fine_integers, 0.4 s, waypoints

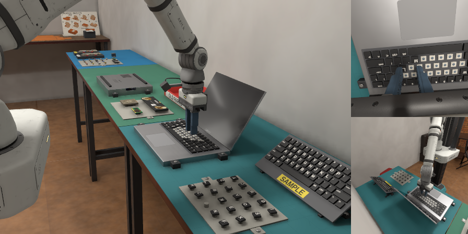R 575 336 858, 0 0 -100, -14 99 0, 26. Base. Camera 275 -680 1256, 22 92 -32, 97 -23 1
57512,33603,85837,-2251,31325,-43,2600,0,0,0

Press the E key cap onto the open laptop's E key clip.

56734,17735,85848,-2257,31352,-113,2600,20,0,0
